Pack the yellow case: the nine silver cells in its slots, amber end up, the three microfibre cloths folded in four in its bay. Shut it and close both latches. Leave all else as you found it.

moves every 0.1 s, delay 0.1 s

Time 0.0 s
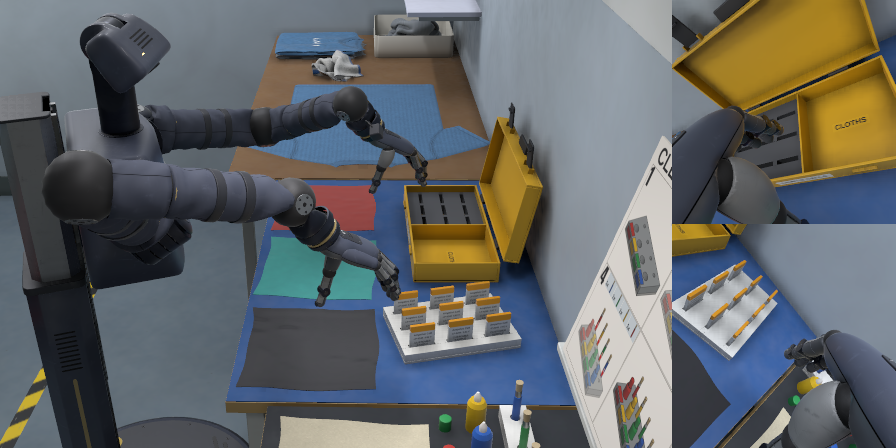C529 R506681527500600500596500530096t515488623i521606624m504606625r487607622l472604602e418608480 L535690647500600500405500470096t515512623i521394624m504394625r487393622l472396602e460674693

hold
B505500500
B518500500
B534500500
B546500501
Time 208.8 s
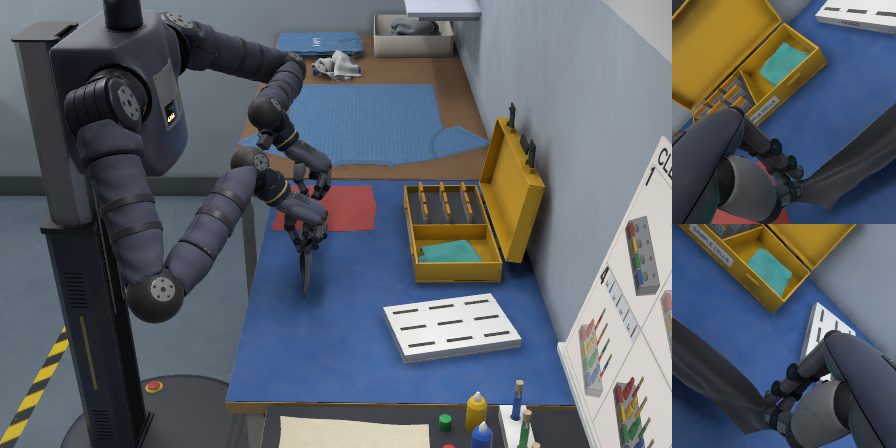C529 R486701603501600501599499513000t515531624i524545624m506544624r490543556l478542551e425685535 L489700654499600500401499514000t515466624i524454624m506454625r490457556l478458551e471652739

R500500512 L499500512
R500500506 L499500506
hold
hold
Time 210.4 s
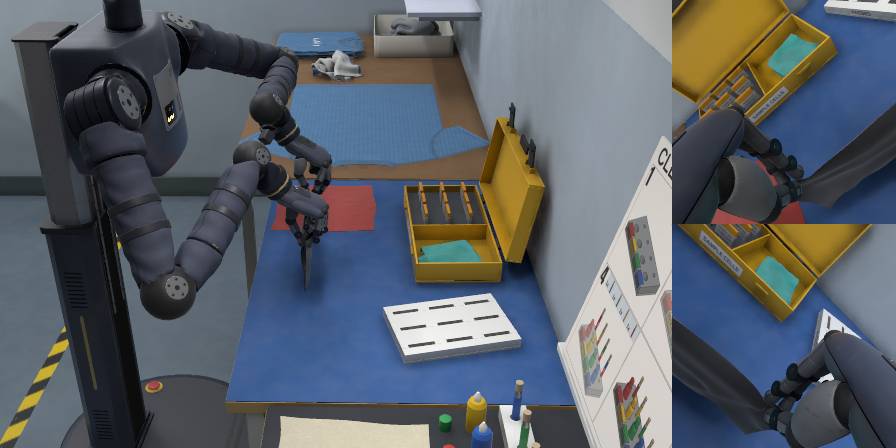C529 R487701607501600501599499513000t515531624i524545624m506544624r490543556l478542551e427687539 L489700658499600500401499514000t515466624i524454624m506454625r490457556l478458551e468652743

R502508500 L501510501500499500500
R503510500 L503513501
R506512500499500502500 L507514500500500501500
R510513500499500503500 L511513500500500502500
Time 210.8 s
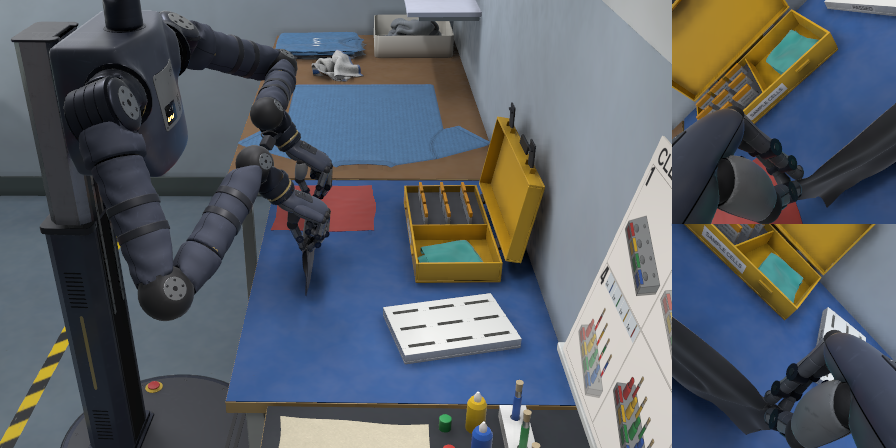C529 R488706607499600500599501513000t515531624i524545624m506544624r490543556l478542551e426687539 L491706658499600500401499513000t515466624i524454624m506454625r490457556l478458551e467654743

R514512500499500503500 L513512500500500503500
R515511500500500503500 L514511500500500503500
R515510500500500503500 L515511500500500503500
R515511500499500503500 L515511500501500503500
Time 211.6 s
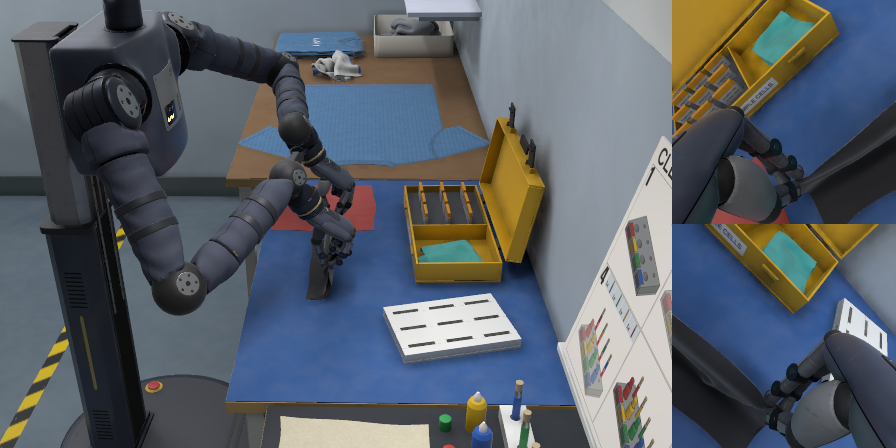C529 R500715607489599499599511513000t515530624i524545624m506544624r490543556l478542551e433686543 L502715658490600501401490512000t515466624i524454624m506454625r490457556l478458551e470654740

R515511500499500503500 L514511500500500504500
R515511500500500504500 L515511500500500503500
R514511500500500504500 L515511500500500503500
R515511500499500503500 L515511500500500503500
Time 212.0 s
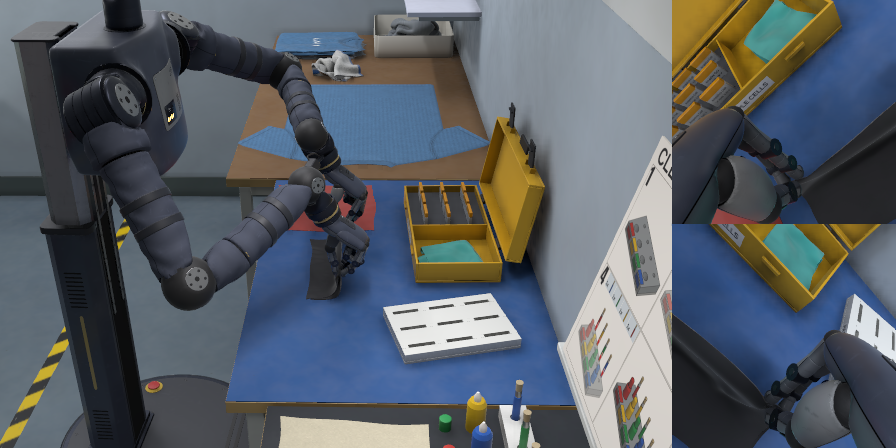C529 R506720606484599498598517513000t515530624i524545624m506544624r490543556l478542551e437686546 L508720658485599502402485512000t515466624i524454624m506454625r490457556l478458551e471655737

R515511500499500503500 L515510500500500504500
R515510500499500504500 L515509500501500504500
R516509500499500505500 L516509500501500504500
R517508500499500505500 L517508500500500505500
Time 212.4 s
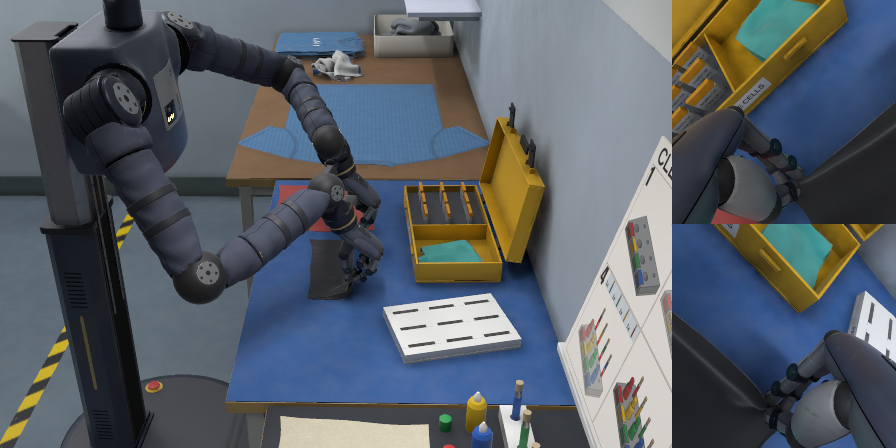C529 R513725606476597497596524513000t515530624i524545624m506544624r490543556l478542551e442685550 L515725657478597503403478512000t515466624i524454624m506454625r490457556l478458551e473656733

R516506500499500504500 L516506500500500505500
R514505500499500504500 L514505500501500505500
R511504500500500504500 L511504500501500504500
R508502500 L508502500500500502500
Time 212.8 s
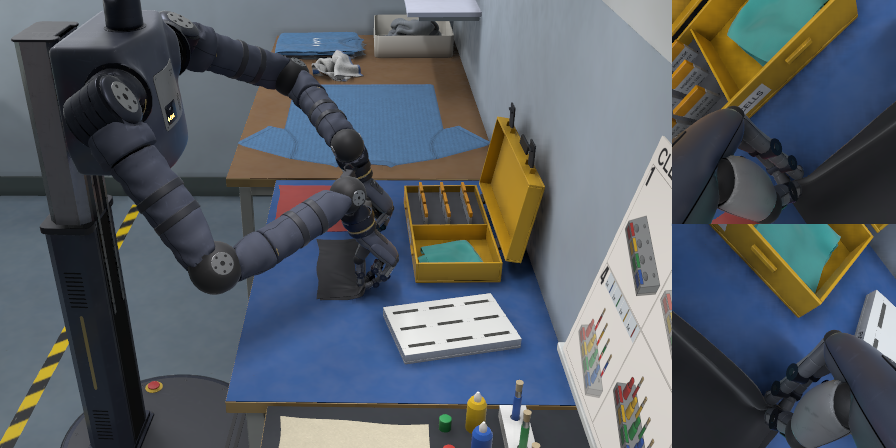C529 R518727606471596496595530513000t515530624i524545624m506544624r490543556l478542551e448683554 L521727657471596504405471512000t515466624i524454624m506454625r490457556l478458551e476656729

R504501500500500501500 L504501500
hold
hold
hold
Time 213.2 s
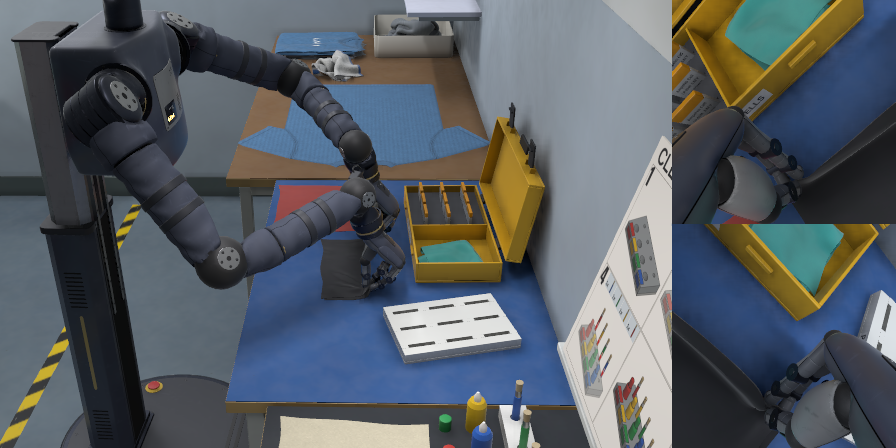C529 R520728606469595496594531513000t515530624i524545624m506544624r490543556l478542551e448682555 L522728657470595504405470512000t515466624i524454624m506454625r490457556l478458551e476656728

hold
Rt503528489i496491495m499491494r500500501 Lt504473489i495511495m498511493r500500501
Rt501515496i500503500m500504499r501498503l500500502 Lt502486495i499498499m499498497r500500503l501502502
Rt500499500i502516502m501516501r501497506l501497505 Lt501503500i500484502m500485500r500502507l500501504
Rt500493501i500521501m501520501r500498509l501497507 Lt500510501i499479502m500480501r500502508l501502505
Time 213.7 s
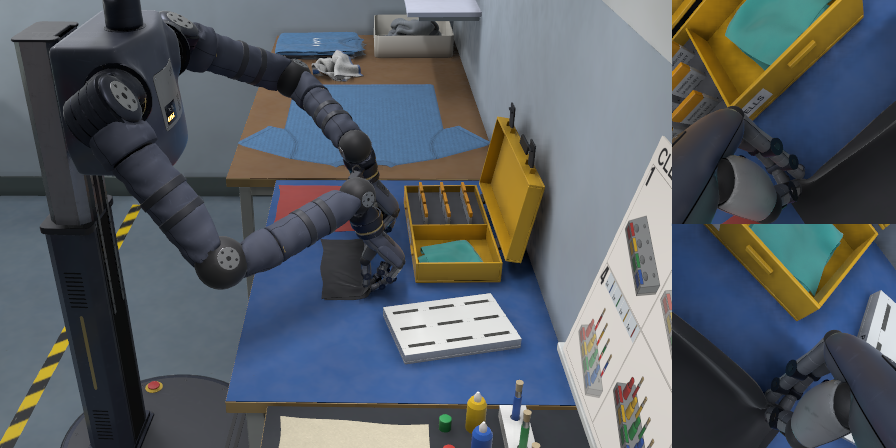C529 R520728606469595496594531513001t516534623i524551625m506551624r490541559l478541553e448682555 L522728657470595504405470512000t515464623i525449625m506448624r490458559l478460553e476656728

Rt499488501i499521500m500522501 Lt500514501i499481500m500479501
Rt500492501i499512500m500512501r500501503l500500504 Lt500509501m500489500r500501503l500500502
Rt500497500i500504500r500500501 Lt500503500m500496500r500500502l500500502
Rr500500501 Li500499500m500501500
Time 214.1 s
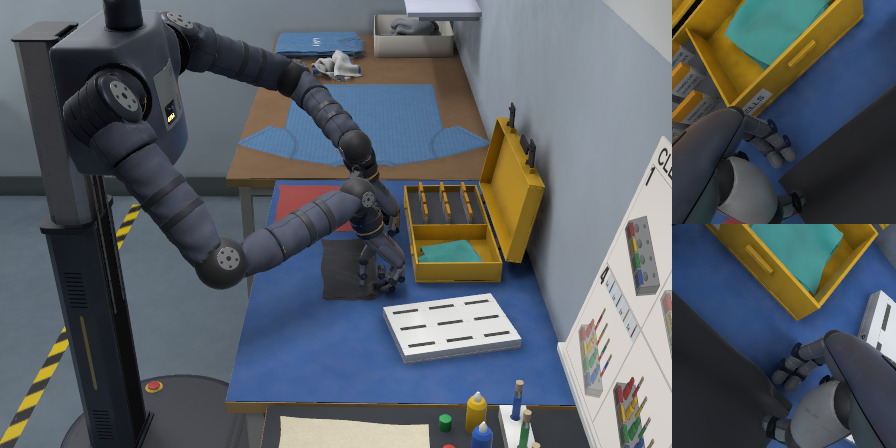C529 R520728606469595496594531513031t515524624i524570625m506570626r490540565l478539559e448682555 L522728657470595504405470512031t515476624i524431625m506430625r490459565l478461557e476656728

Ri500499500m500499500 Lr500500501
Ll501500502
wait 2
R502492500t500494500i500507500m500507500 L502492500t500505500i500495500m500495500e504492501
R504483500e508493497 L505484500e505489502
R505476498500500499500 L505476499500503499500
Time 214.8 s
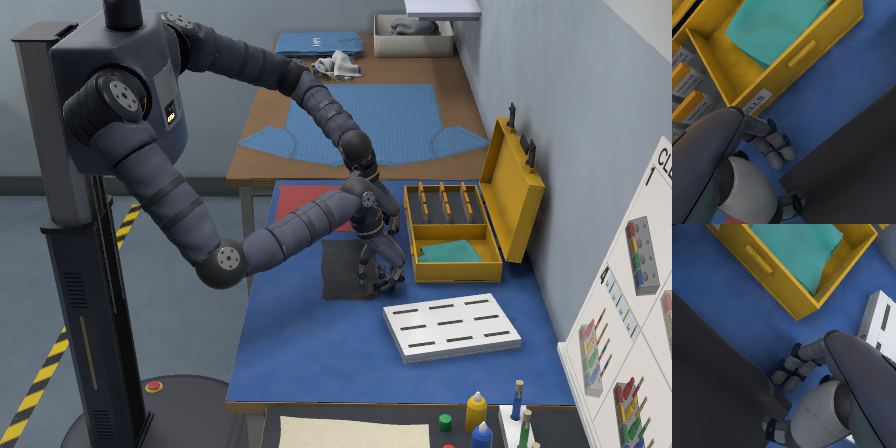C529 R520726606469595496594531513036t515521624i524573625m506573626r490540566l478539560e450681555 L523726657470595504405470512035t515478624i524428625m506428625r490460566l479461559e478653729

R504474494500500498500 L503474497499507498500
R500477492500500497500t500499500 L500477495498511496500
R495484490500501497500 L495483494497515495500
R491490487500501496500 L493488493497516495500
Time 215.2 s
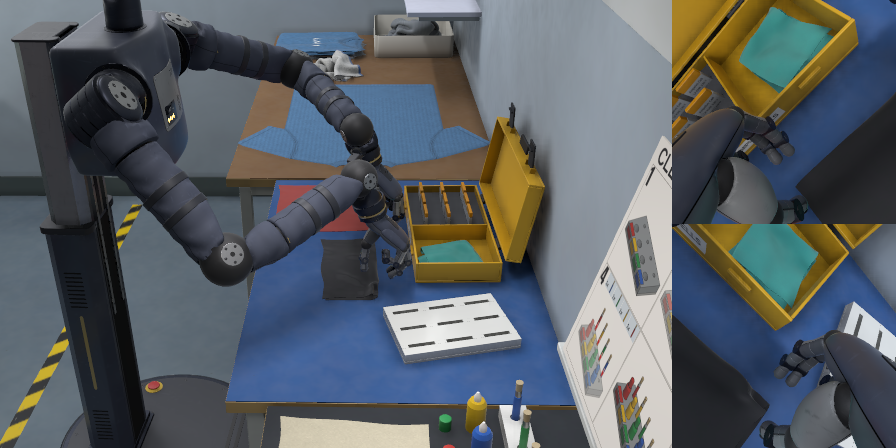C529 R521716603473596496595528513043t515518624i524576625m506576626r490540566l478539560e450679551 L524716655475597505406475524040t515481624i524426625m506426625r490460566l479461559e477650732

R490492486501501496500 L492491493497516495500
R490493486501501496500 L491493492497516494500
R490493487501501496500 L491493493497516494500
R490494488501500496500 L491494493496517495500
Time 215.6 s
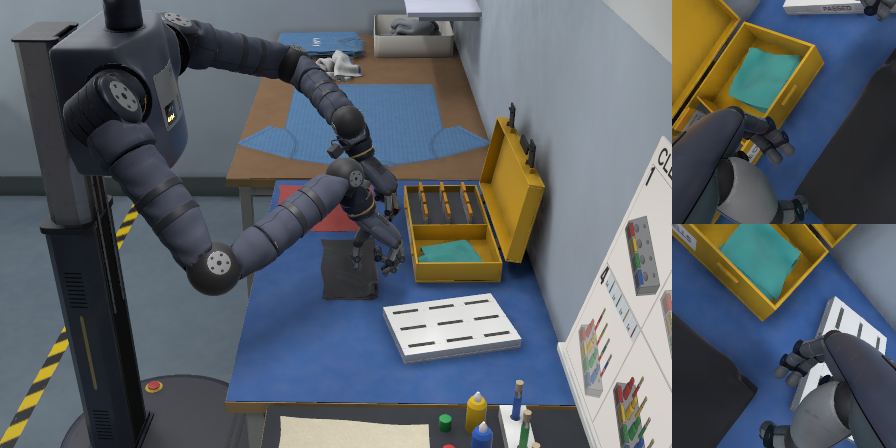C529 R517712598479598497597521511043t515518624i524576625m506576626r490540566l478539560e444680544 L520712652485599506413484547040t515481624i524426625m506426625r490460566l479461559e475648736

R491494487500500496500 L492494493496517495500
R491494487500501496500 L492495493497516495500
R491494487501501496500 L492496492497516496500e499494504
R491495486501500496500 L493497491497517496500
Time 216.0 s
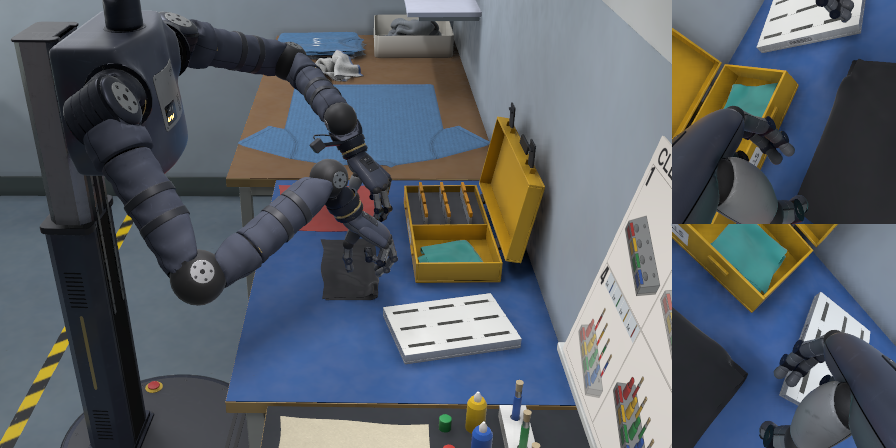C529 R513710592485599498598515511043t515518624i524576625m506576626r490540566l478539560e438680537 L517710649493600504427492568040t515481624i524426625m506426625r490460566l479461559e474647739

R491495486500500497500 L493497490497517497500
R491496486500501497500 L493498489498517497500
R492496486501501497500 L494499489498517497500
R492496485501500497500 L494501488498517498500
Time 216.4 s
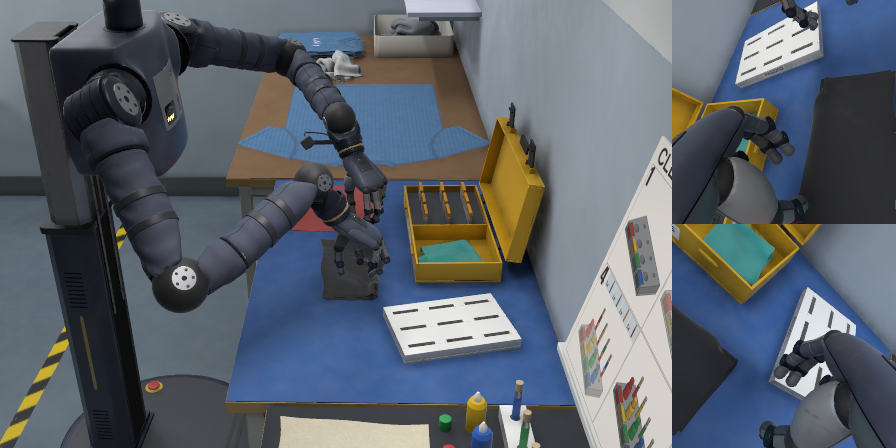C529 R509707586491600499599509510043t515518624i524576625m506576626r490540566l478539560e432679531 L514709644499600501449499586040t515481624i524426625m506426625r490460566l479461559e475646739

R491496485500500497500 L495502488498517499500
R492497485500500497500 L495503487498518499500
R492498485500500498500 L495503487499518500500
R492498485500500498500 L496504486499517500500
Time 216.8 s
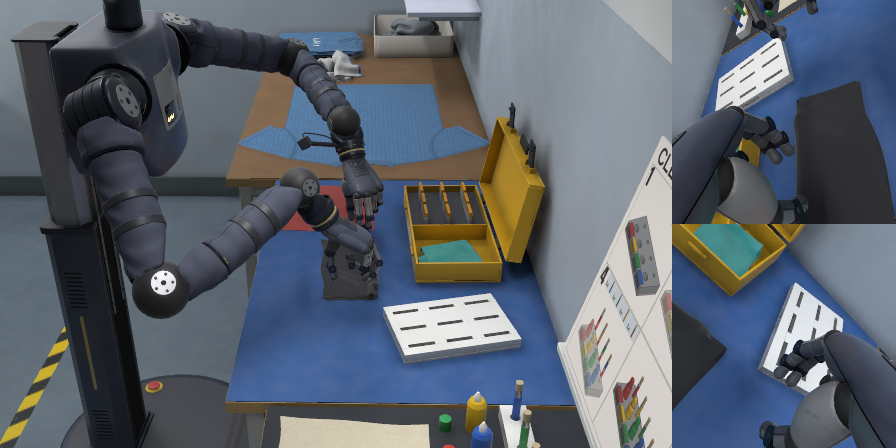C529 R506706580495600499599505510043t515518624i524576625m506576626r490540566l478539560e425677525 L512710640500600498471502596040t515481624i524426625m506426625r490460566l479461559e477645735

R493497485501500497500 L496504486499517499500
R493498486 L496504487499516500500
R494498488500500498500 L496503489499514500500e507501488
R495499491 L497503492499511500500
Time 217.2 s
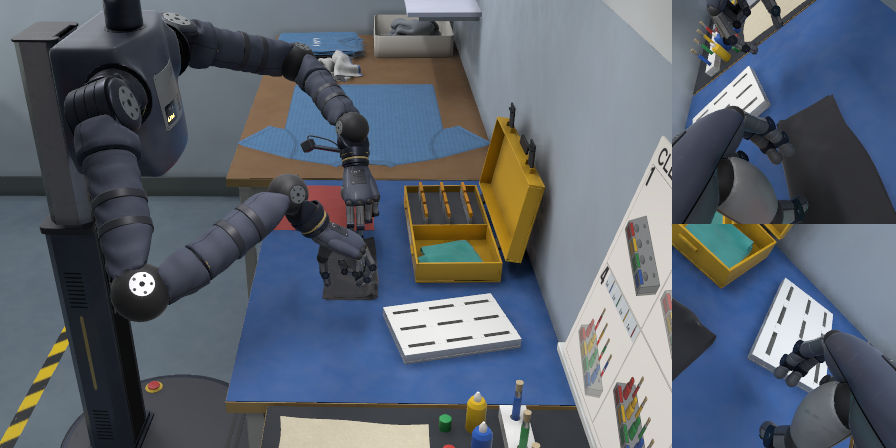C529 R502705574499600500599501510043t515518624i524576625m506576626r490540566l478539560e418674520 L509712633500600497497503600040t515481624i524426625m506426625r490460566l479461559e480647729

R497499494500500499500 L498502494500508500500
R498499497 L499501497500504500500
hold
hold
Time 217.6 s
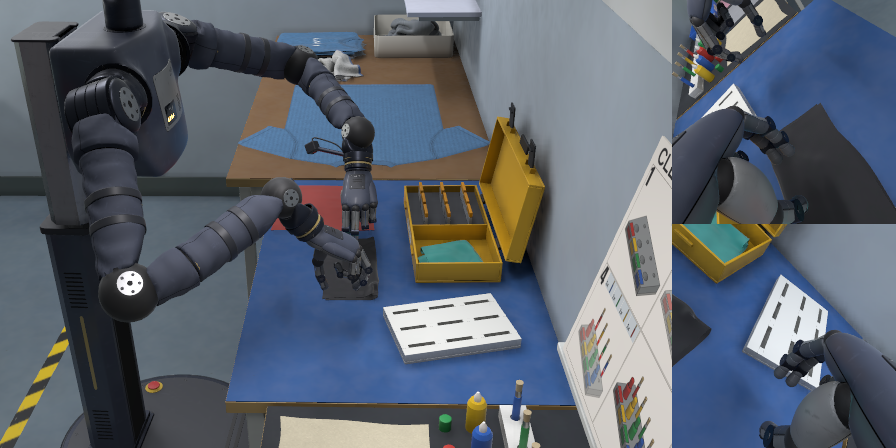C529 R501705572500600500599500510043t515518624i524576625m506576626r490540566l478539560e416673519 L509712632500600497504503600040t515481624i524426625m506426625r490460566l479461559e481647727

hold
L500504501
L501508500
L501513500
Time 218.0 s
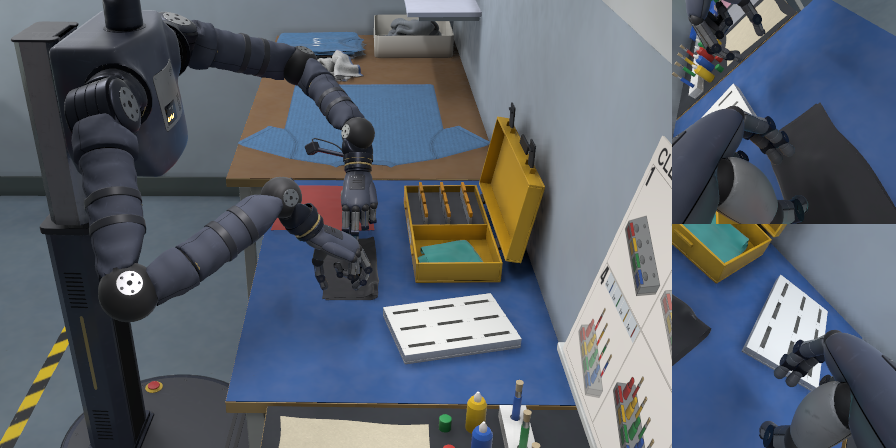C529 R501705572500600500599500510043t515518624i524576625m506576626r490540566l478539560e417673519 L509714632500600497504503600040t515481624i524426625m506426625r490460566l479461559e481648727

L501516500500499500500
L501520500
L502521499500499499500
L501520499
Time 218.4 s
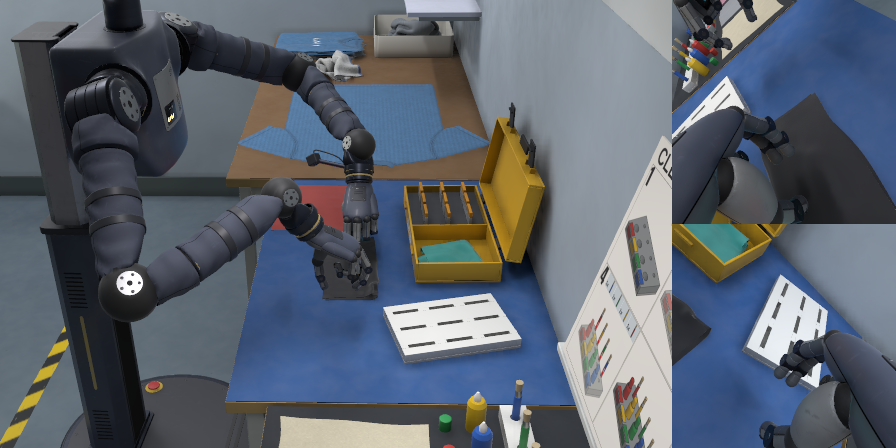C529 R501705572500600500599500510043t515518624i524576625m506576626r490540566l478539560e417673519 L510722632500600497503503600040t515481624i524426625m506426625r490460566l479461559e480652725

L501517499
L501514500500499500500
L501510500
L500505500
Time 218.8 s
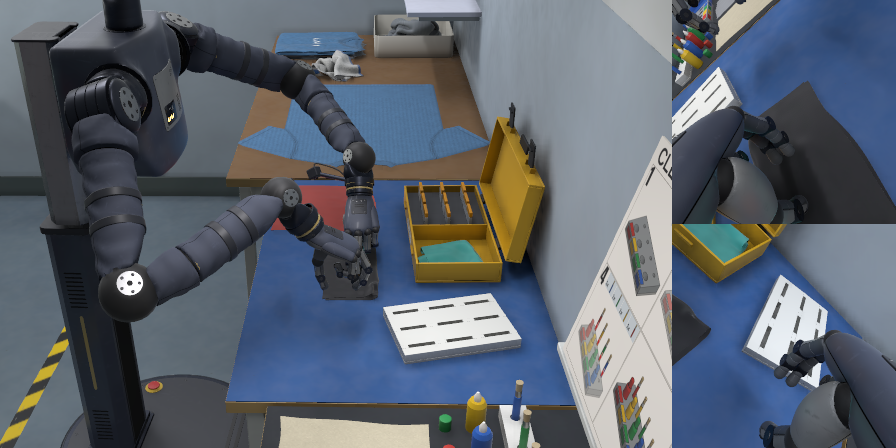C529 R501705572500600500599500510043t515518624i524576625m506576626r490540566l478539560e417673519 L510728631500600497502503600040t515481624i524426625m506426625r490460566l479461559e479656723

hold
L500500500
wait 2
L500501500
L500503500
L500504500
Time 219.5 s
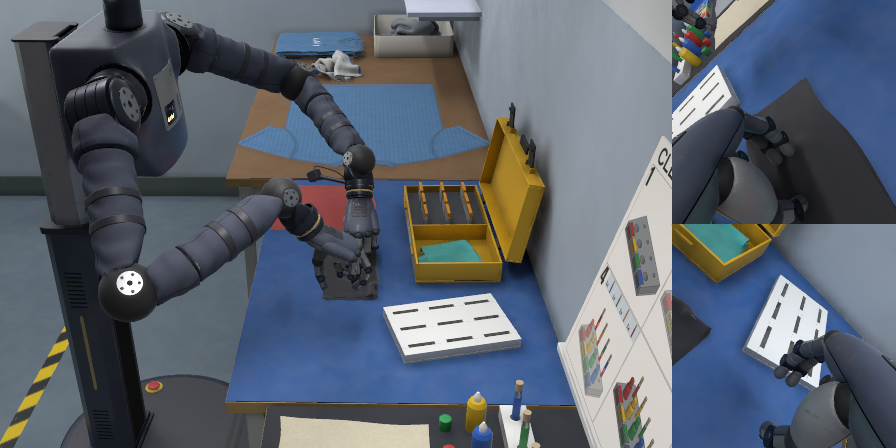C529 R501705572500600500599500510043t515518624i524576625m506576626r490540566l478539560e417673519 L510730631500600497502503600040t515481624i524426625m506426625r490460566l479461559e479656723

L500503500
L500503500
L500504500
L500505500
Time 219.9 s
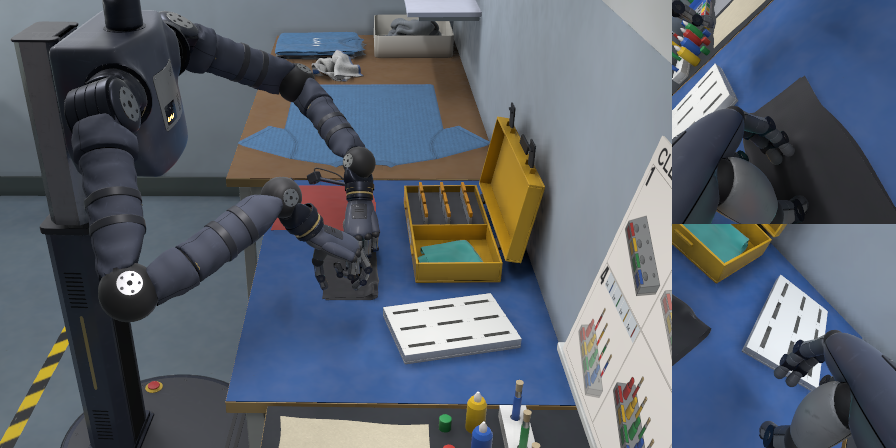C529 R501705572500600500599500510043t515518624i524576625m506576626r490540566l478539560e417673519 L510730631500600497502503600041t515481624i524426625m506426625r490460566l479461559e479657723

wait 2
L500504501t500499500
hold
Lt499498500
L500504501499500500500t499498501
hold
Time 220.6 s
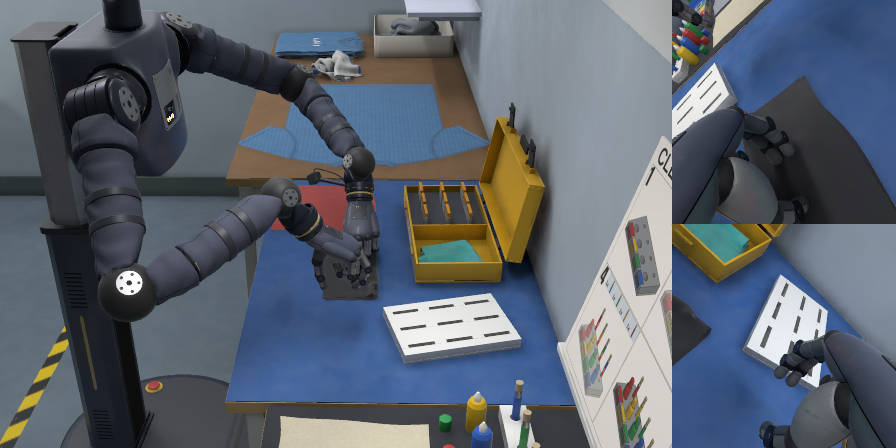C529 R501705572500600500599500510043t515518624i524576625m506576626r490540566l478539560e417673519 L510730631500600497502503600041t515482624i524426625m506426625r490460566l479461559e479657723

hold
Lt500495500i500504500m500504500
Lt500493499m500505500
L500504501i500504500
Lt500498499i500504500m500505500
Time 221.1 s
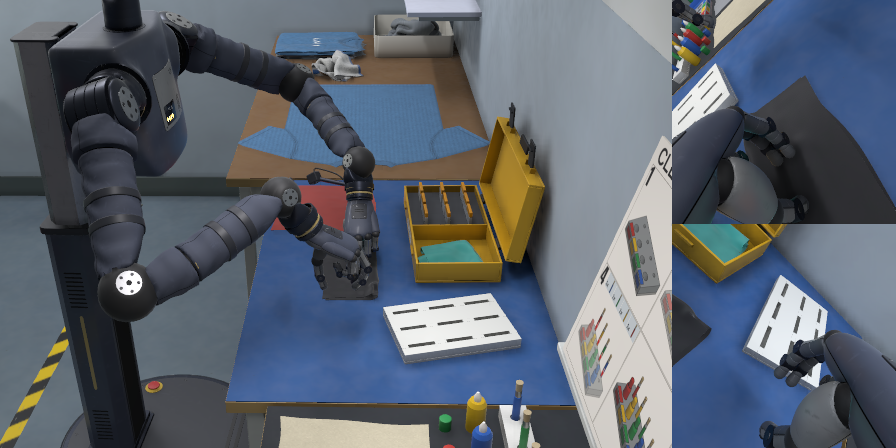C529 R501705572500600500599500510043t515518624i524576625m506576626r490540566l478539560e417673519 L510730631501600497502503600035t515480625i524430625m506430625r490460566l479461559e479657723

Li500504500m500505500
L499503499i500504500m500505500
Lt499500500i500505500m500505500
Li500504500m500505500
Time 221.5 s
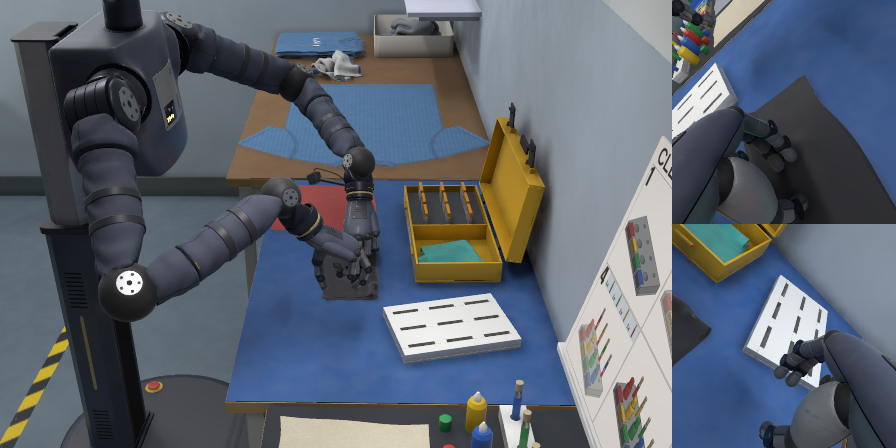C529 R501705572500600500599500510043t515518624i524576625m506576626r490540566l478539560e417673519 L510730631500600497502503600031t515481624i524434625m506435625r490460566l479461559e479657723

Li500505500m500505500
Li500505500m500505500
Li500505500m500505500
Li500505500m500505500
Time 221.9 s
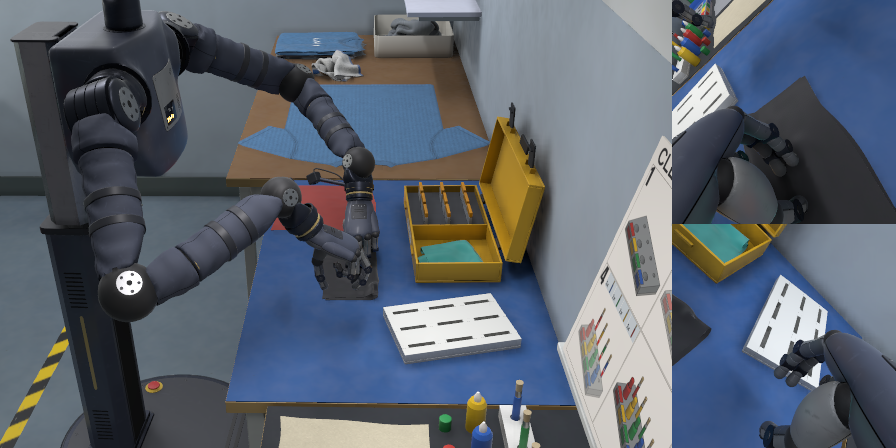C529 R501705572500600500599500510043t515518624i524576625m506576626r490540566l478539560e417673519 L510730631500600497502503600025t515481624i524441625m506442625r490460566l479461559e479657723

L500504501i500505500m500505500
Li500505500m500505500
Li500505500m500505500
Li500506500m500505500
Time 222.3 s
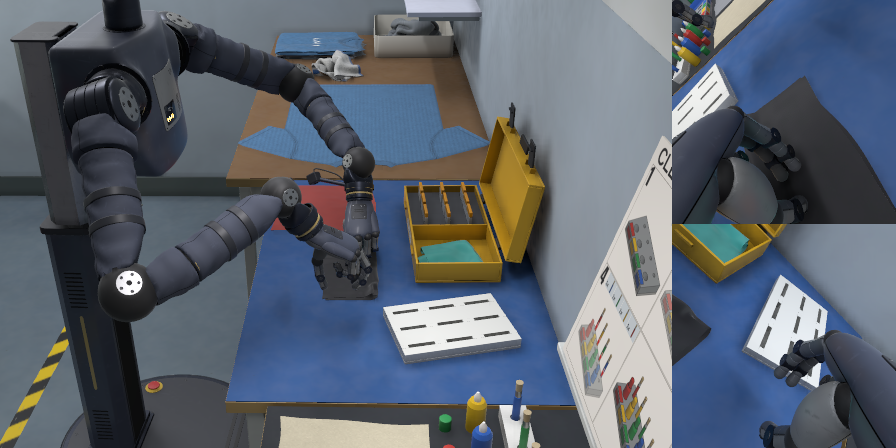C529 R501705572500600500599500510043t515518624i524576625m506576626r490540566l478539560e417673519 L510730631501600497502503600019t515481624i524446626m506447626r490460566l479461559e479657723

Li500506499m500505499
Lt500497500m500502499
Lt501484498i498506498m499505497r500500499l500500499
Lt502473494i496509496m499510495r500500497l500500497
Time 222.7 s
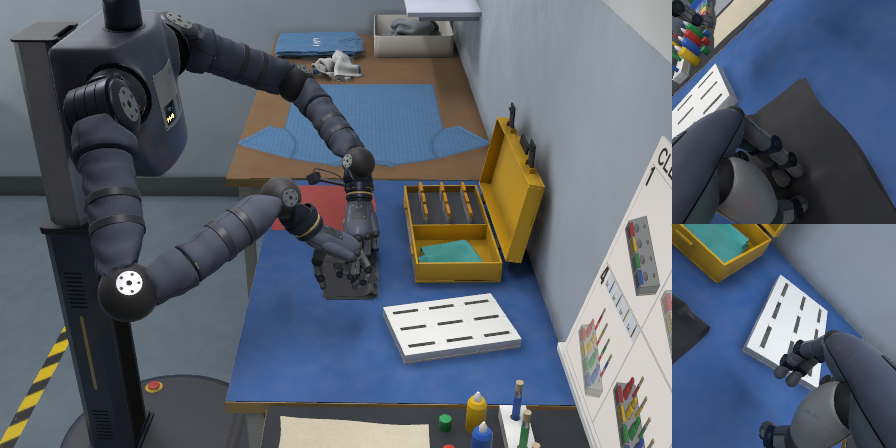C529 R501705572500600500599500510043t515518624i524576625m506576626r490540566l478539560e417673519 L510730631500600497502503600013t515480624i524452625m506452625r490460566l479461559e479657723

L500503500t503465489i495513494m498513492
Lt503473490i496511494m499512493r500500497
L500503500t502474490i496512494r500500497l501499498
Lt502474490m499508496l501499498
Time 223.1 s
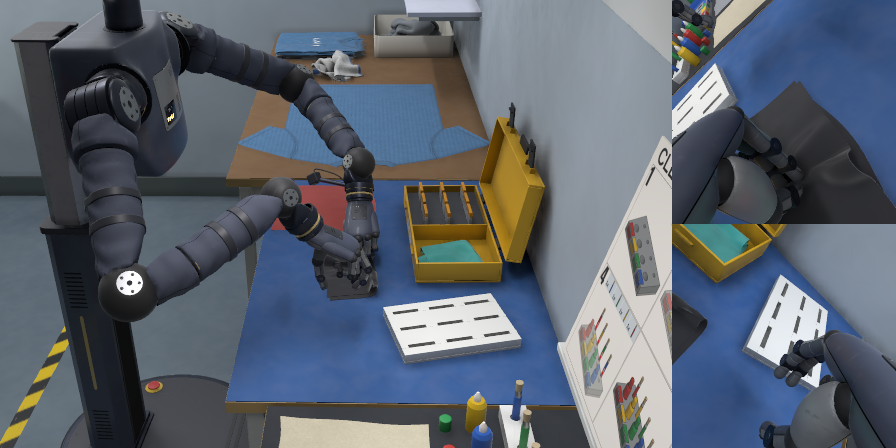C529 R501705572500600500599500510043t515518624i524576625m506576626r490540566l478539560e417673519 L510731631500600497502503600000t517468623i524455624m505459621r490460563l479461557e478657723

L500504501t502473490r500500497l501499498
Lt502473489r500499497l500500498
Lt502472489l500500498
Lr500499497l500500498
